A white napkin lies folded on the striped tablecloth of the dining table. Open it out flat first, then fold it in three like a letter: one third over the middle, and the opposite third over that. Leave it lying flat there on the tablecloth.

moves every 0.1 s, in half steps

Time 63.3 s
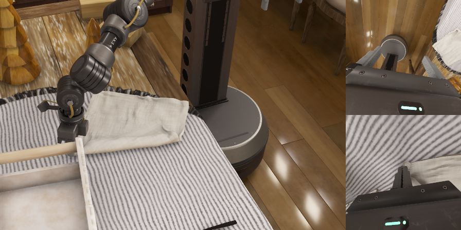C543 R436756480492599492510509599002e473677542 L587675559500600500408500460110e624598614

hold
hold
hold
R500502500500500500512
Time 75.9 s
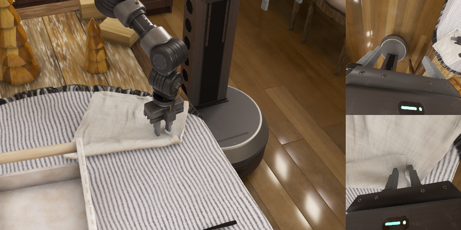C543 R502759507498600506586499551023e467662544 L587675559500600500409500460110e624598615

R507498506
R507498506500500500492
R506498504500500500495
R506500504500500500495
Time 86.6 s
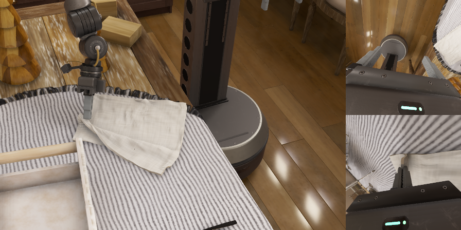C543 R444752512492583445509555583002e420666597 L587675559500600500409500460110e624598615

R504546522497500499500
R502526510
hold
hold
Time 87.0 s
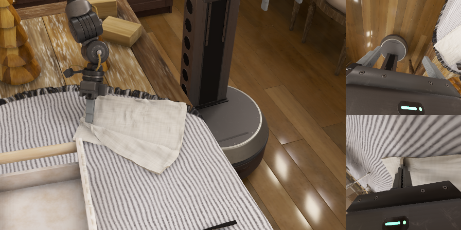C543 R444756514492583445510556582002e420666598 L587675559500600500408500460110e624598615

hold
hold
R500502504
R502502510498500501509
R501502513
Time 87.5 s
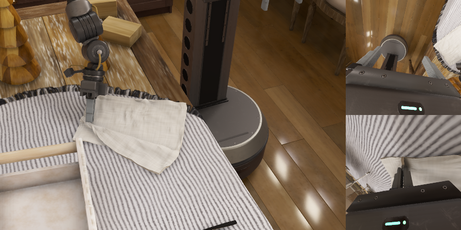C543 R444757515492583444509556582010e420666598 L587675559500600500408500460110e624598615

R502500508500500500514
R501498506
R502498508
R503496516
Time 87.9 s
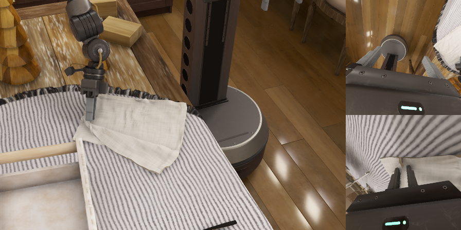C543 R444756516492583445509556582018e419665599 L587675559500600500409500460110e624598615

R505494524
R506494531e492500526
R504490531500500500519
R505472520504504498500
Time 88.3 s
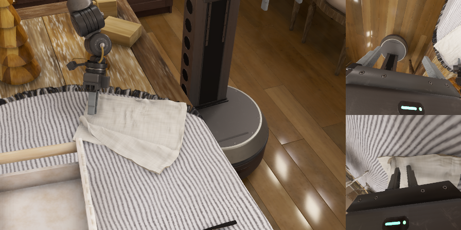C543 R445755522492583445510556582019e418665604 L587675559500600500408500460110e624598615

R509452505509510496500
R531434481517518494500
R553430462523524493500
R571440440523524493500
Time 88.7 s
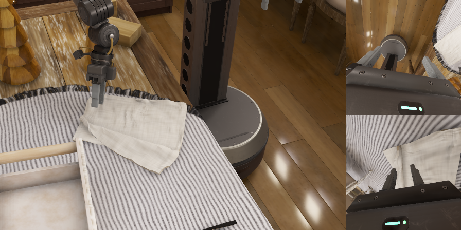C543 R451743519490588454520547586037e420665597 L587675559500600500409500460110e624598615

R581460424520522495500
R586474415518518496500
R589484416516516497500e594500367 Le499500498
R591490415516516497500e606480377 Le499500498
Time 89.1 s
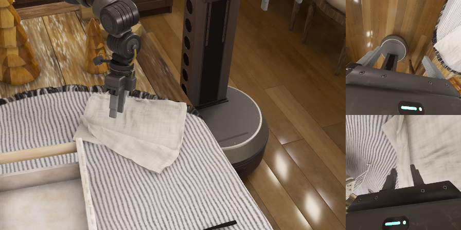C543 R469737501488594469535533588037e435667570 L587675559500600500408500460110e624598615

R591494415516518497500e615462388
R590498414518518496500e630450395
R590504414515518495500e638446409
R585508413514518496500e652456420
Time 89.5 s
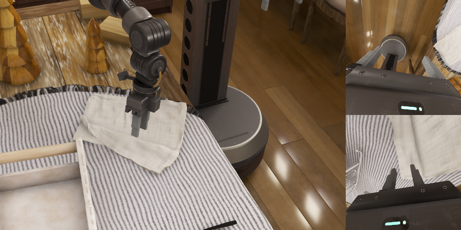C543 R485738486489597481545522586037e460658548 L587675559500600500409500460110e624598615

R581512418514518496500e669480427
R564512434512514497500e650500447
R545512455508508498500e613512469
R520508477
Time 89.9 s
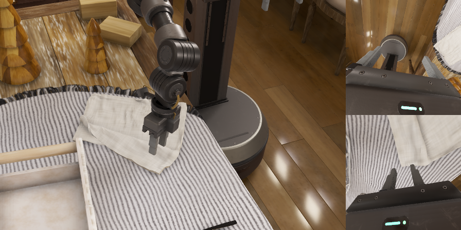C543 R498740472489599490554514583037e490656536 L587675559500600500408500460110e624598615

R506502493
hold
hold
hold
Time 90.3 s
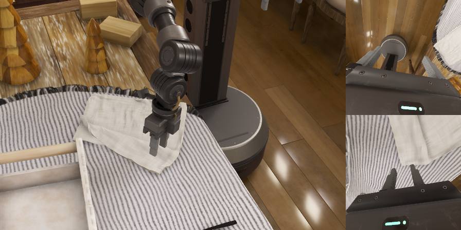C543 R499740471489599490554514583037e493657535 L587675559500600500408500460110e624598615

R501510497499498489500
R499524494501496478500
R496550491504496465500
R497568488504494463500
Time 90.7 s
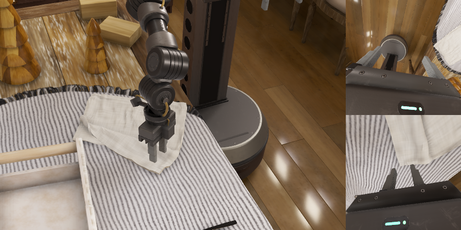C543 R499747470507599492554503584037e490661536 L587675559500600500409500460110e624598615

R496572491501496473500
R500560496499498489500
R500540500
R503524501
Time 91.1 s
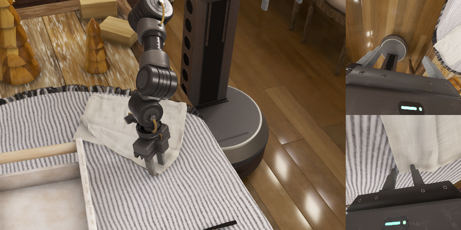C543 R498758469515599492553499585037e491672536 L587675559500600500408500460110e624598615

R500512500
hold
hold
R496500497500500500493
R496500495500500500485
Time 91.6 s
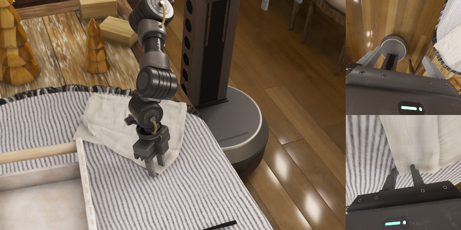C543 R498759468515599492553499585037e492673536 L587675559500600500408500460110e624598615

R497500493
R497500493500500500490
R497500493500500500492
R496500491500500500491
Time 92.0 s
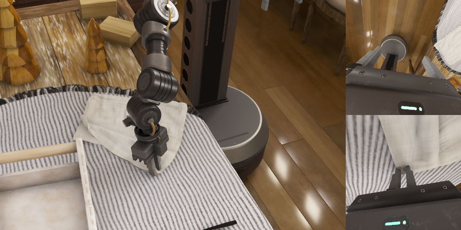C543 R497759467515599492553499585014e495675535 L587675559500600500408500460110e624598615

R496500491
R497500493500500500495
R497502493
R497502493
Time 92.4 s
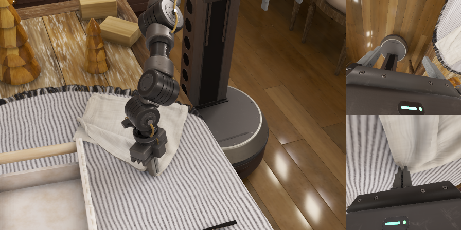C543 R496759465515599492553499585002e499677535 L587675559500600500408500460110e624598615

hold
R498500496
R499500498
hold
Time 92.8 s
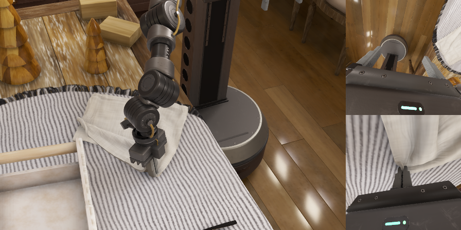C543 R496759465515599492553499585002e500678535 L587675559500600500408500460110e624598615

R500502500
hold
hold
R512490497495498503500
R525478497490494507500
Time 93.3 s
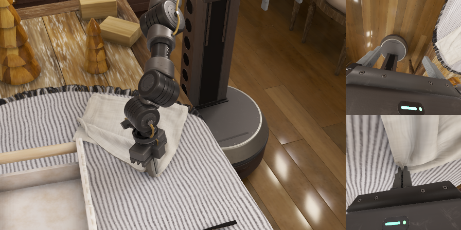C543 R497758465514599491552500585002e499677535 L587675559500600500408500460110e624598615

R535464504488492508500e442442503
R537456513487492510500e418446510
R537448518485490509500e415454518
R538444529481488511500e415456522
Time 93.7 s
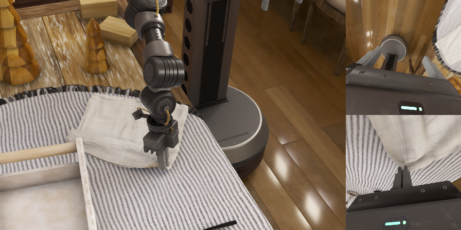C543 R504750466508598482547512587002e485667537 L587675559500600500408500460110e624598615

R537444542479488512500e423456525
R533450560478486515500e421466530
R524460575476484516500
R517478583475484516500
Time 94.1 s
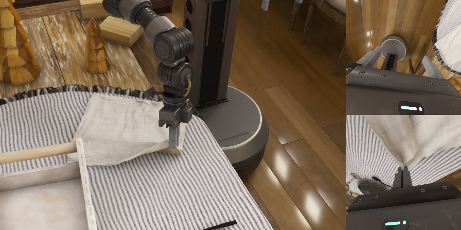C543 R510740477501594467537530588002e470660543 L587675559500600500409500460110e624598615

R514502586475484516500
R510522583477484517500
R510536577481486516500
R508554569482488513500
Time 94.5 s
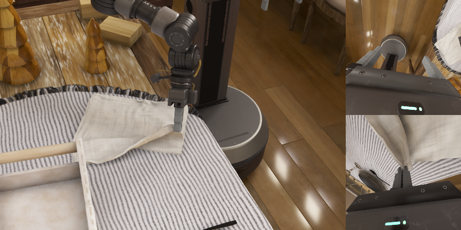C543 R513743493494587451523548584002e463662546 L587675559500600500408500460110e624598615

R505566557485490509500
R501562539490494507500
R499546522
R500524509e504510498
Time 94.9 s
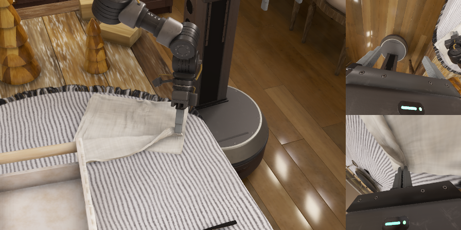C543 R513754502492583445517556581002e464669546 L587675559500600500408500460110e624598615

Re503500501
hold
hold
R500500500
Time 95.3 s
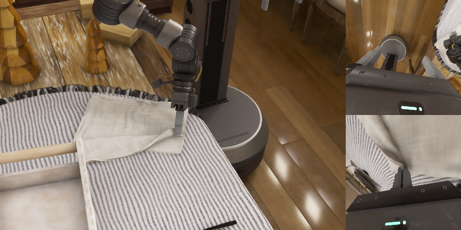C543 R513755502492583445517556581002e464669545 L587675559500600500408500460110e624598615

R501502502500500500510
R502502504500500500509
R503502505498498501516
R501500506
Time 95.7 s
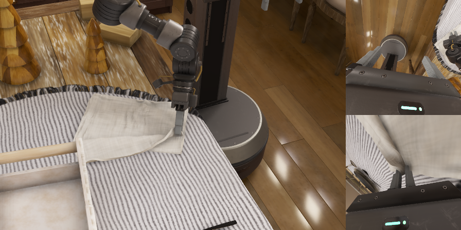C543 R513756503492583444516556581011e464669545 L587675559500600500408500460110e624598615

R501498511500500500500
R502496519
R506496528
R505494535
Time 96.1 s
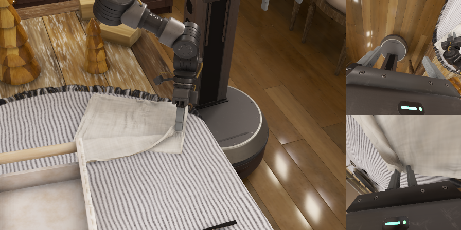C543 R514755507493583444516556581018e464669545 L587675559500600500408500460110e624598615

R504484531501498502513
R498464519504494503500e498466501
R484444503509488505500e473448517
R458430486516480506500e436444539
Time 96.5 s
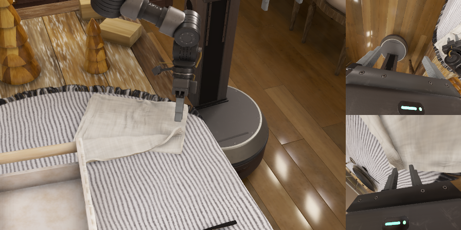C543 R513749510493584446512554583031e463663546 L587675559500600500408500460110e624598615

R432432472519478509500e414458558
R410448458517480508500e414482562
R400468452514482507500e424500560
R394480448511484506500e437506554
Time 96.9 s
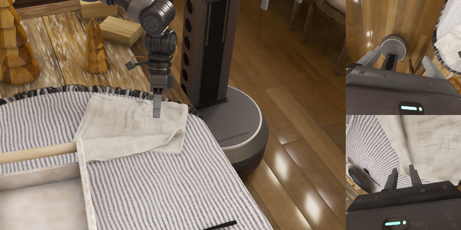C543 R497738503496590456497544590031e447658558 L587675559500600500408500460110e624598615

R393488446511484506500e455508541
R392492445511482506500e468510531
R395500446512482507500
R396506443512482507500
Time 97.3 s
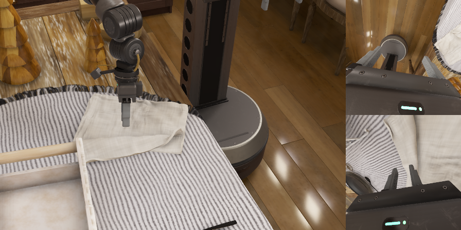C543 R472736491498594465483534593031e440660564 L587675559500600500409500460110e624598615

R398510438512482507500
R401516436511482508500
R414518443510484506500
R436516457507488506500
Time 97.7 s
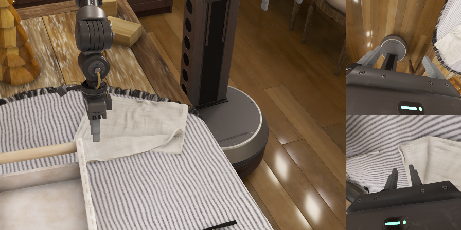C543 R453740480498596473471526592031e446660559 L587675559500600500408500460110e624598615

R461510474504492505500
R483504488
hold
hold
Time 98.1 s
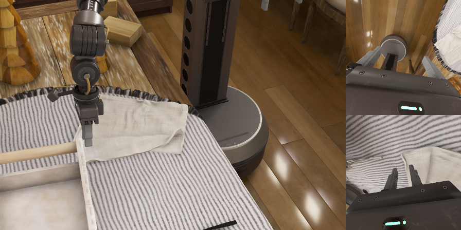C543 R449740477498597474469524592031e450661555 L587675559500600500408500460110e624598615

hold
hold
hold
R503512496509498505496
R505526491517494508500
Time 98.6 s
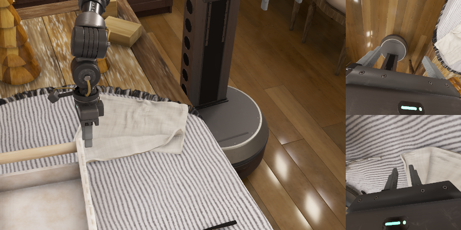C543 R449741477497597476468522592030e452661554 L587675559500600500408500460110e624598615

R507546488525492510500
R506560489525492510500e640552426
R508560489518492509500e626568443
R506550493e574562474
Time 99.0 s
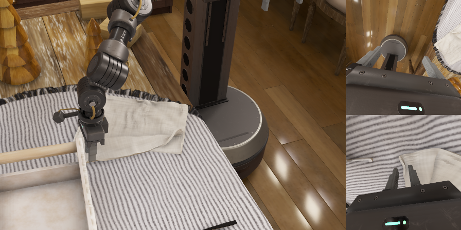C543 R451754474491599492461504592027e476670540 L587675559500600500409500460110e624598615

R500540500e527544492
R496528502500500500500e508524498
R498516501
R502506499
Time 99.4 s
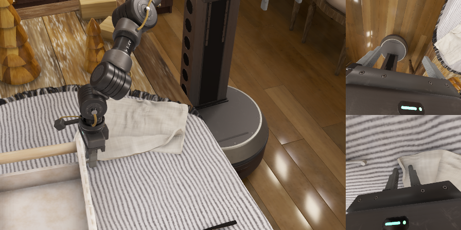C543 R450759475491599492461504592027e480677539 L587675559500600500408500460110e624598615

hold
hold
hold
R499500498500500500493
R499500498500500500486
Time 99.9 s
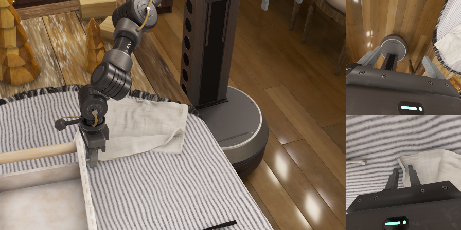C543 R451759475491599492461504592023e480677539 L587675559500600500409500460110e624598615

R501500497
R502500499500500500496
R502500499
R501500497500500500495
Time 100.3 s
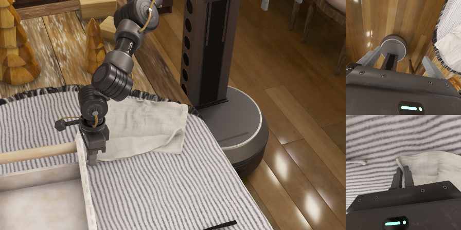C543 R451759474491599492461504592008e481677539 L587675559500600500408500460110e624598615

hold
hold
hold
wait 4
R499482503497502499500
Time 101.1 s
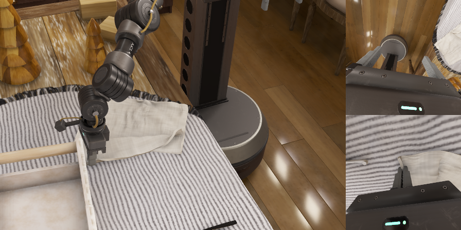C543 R451759474491599492461504592002e482678539 L587675559500600500408500460110e624598615

R499464507497506499500
R497448517494510496500e418432528
R497438526489510496500
R496434537484514494500
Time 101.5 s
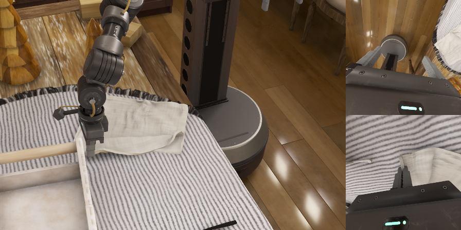C543 R450752476491599489465507594002e467666544 L587675559500600500408500460110e624598615

R494444554481520491500
R493458565477524489500
R494470576474526488500
R494484582474526488500
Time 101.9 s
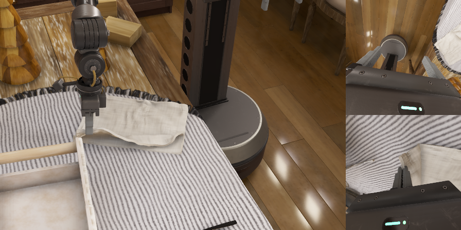C543 R449740489494596473482526595002e439662565 L587675559500600500409500460110e624598615

R493502585475526490500
R493518585475526490500
R494534580477524489500
R495544575480522490500
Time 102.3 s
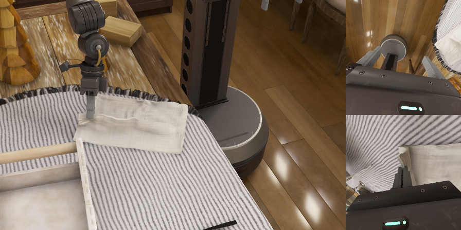C543 R448742503494591459499541591002e424668588 L587675559500600500408500460110e624598615

R496558566483518492500
R498562552486514493500
R498552534491508495500e489512534
R500534518496504497500
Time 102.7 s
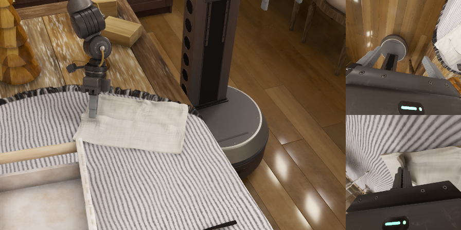C543 R447754516493586449513551585002e419670600 L587675559500600500408500460110e624598615

R501516506
R501504502500500500500
hold
hold
hold
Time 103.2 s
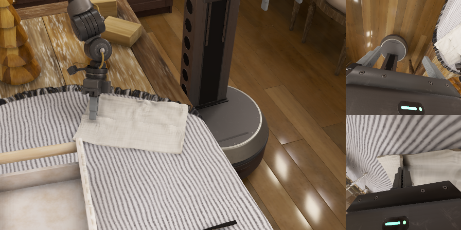C543 R447756517493586449514552585002e419671600 L587675559500600500408500460110e624598615

R500500500500500500511
hold
hold
hold
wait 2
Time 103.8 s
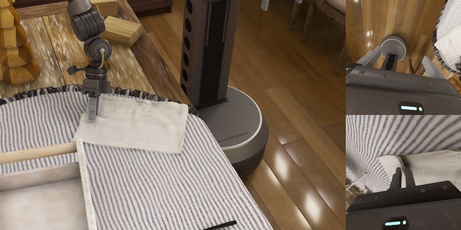C543 R447756517493586449514552585013e419671600 L587675559500600500408500460110e624598615

hold
hold
R500500500500500500509
R501500502
R503498505
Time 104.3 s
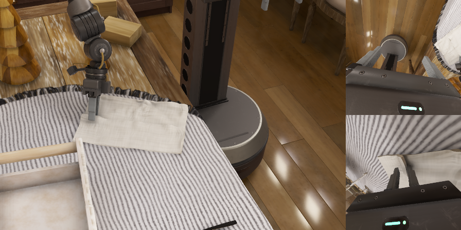C543 R447756517493586449514552585022e419671600 L587675559500600500408500460110e624598615

R503498512
R502498519
R503498525
R504494527500500500511
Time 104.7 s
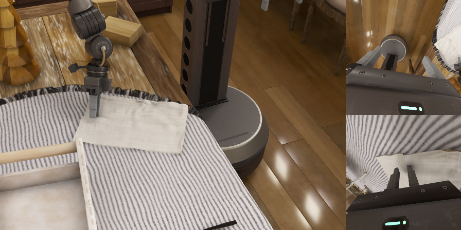C543 R447756520493586449514552585022e418671603 L587675559500600500408500460110e624598615

R503478521502498499500
R501460511504496500500
R501452515518486500500
R504454531531474501500
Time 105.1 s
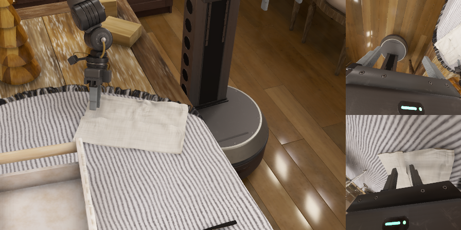C543 R448749524495588453510548587033e418670606 L587675559500600500408500460110e624598615

R506468564540466501500
R508486593545464501500
R508498596538470502500e498486501
R505502571527480501500e498480501
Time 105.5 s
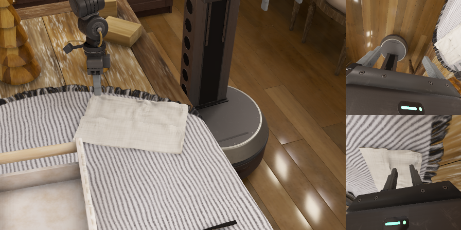C543 R449745539503597478489522597033e418668606 L587675559500600500408500460110e624598615

R503502540515488499500e498486501
Re497492499
hold
hold
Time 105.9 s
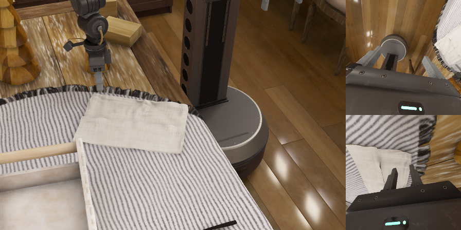C543 R449746544504599485484516597033e417666606 L587675559500600500408500460110e624598615

hold
R498504501505510506500
R495510503512522512500e512490459
R490518502517532517500e521486437 Le501500497
